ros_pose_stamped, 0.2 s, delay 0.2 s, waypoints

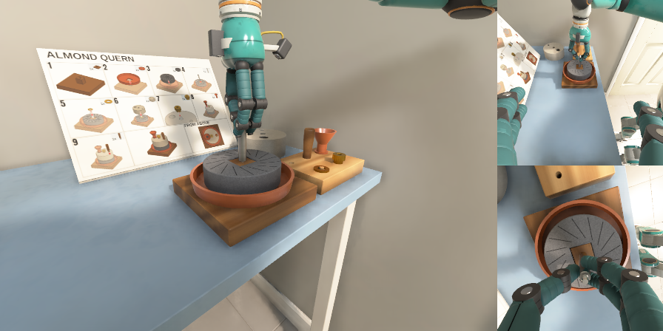R 492 -219 932, 0 0 -100, -100 9 0, 1, tips 0 -8 145, 12 9 146, -12 12 147. L 454 143 1131, 7 -83 -56, -100 -8 0, 126, tips 0 75 145, 12 -74 147, -12 -74 147. Base. Head -31 22. Camera 182 -48 1002, 80 -48 -37, -51 -86 0
right_pose: {position: {x: 0.4923, y: -0.2194, z: 0.9323}, orientation: {x: -0.675, y: 0.738, z: 0.000, w: 0.001}}
right_gripper: {position: 0.0014}
right_thumb: {thumb_x: 0.0000, thumb_y: -0.0082, thumb_z: 0.1453}
right_index: {index_x: 0.0115, index_y: 0.0088, index_z: 0.1456}
right_middle: {middle_x: -0.0115, middle_y: 0.0118, middle_z: 0.1466}
left_pose: {position: {x: 0.4544, y: 0.1428, z: 1.1313}, orientation: {x: 0.649, y: -0.599, z: 0.346, w: 0.318}}
left_gripper: {position: 0.1261}
left_thumb: {thumb_x: 0.0000, thumb_y: 0.0751, thumb_z: 0.1454}
left_index: {index_x: 0.0115, index_y: -0.0741, index_z: 0.1465}
left_middle: {middle_x: -0.0115, middle_y: -0.0741, middle_z: 0.1465}
base: {forward: 0.0000, left: 0.0000, turn_left: 0.000}
head: {pan: -0.540, tilt: 0.382}

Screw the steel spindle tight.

right_pose: {position: {x: 0.4915, y: -0.2226, z: 0.9325}, orientation: {x: -0.481, y: 0.877, z: 0.000, w: 0.002}}
right_gripper: {position: 0.0000}
right_thumb: {thumb_x: 0.0000, thumb_y: 0.0031, thumb_z: 0.1400}
right_index: {index_x: 0.0115, index_y: 0.0023, index_z: 0.1431}
right_middle: {middle_x: -0.0115, middle_y: 0.0003, middle_z: 0.1421}
left_pose: {position: {x: 0.4545, y: 0.1420, z: 1.1307}, orientation: {x: 0.645, y: -0.604, z: 0.342, w: 0.319}}
base: {forward: 0.0000, left: -0.0002, turn_left: 0.000}
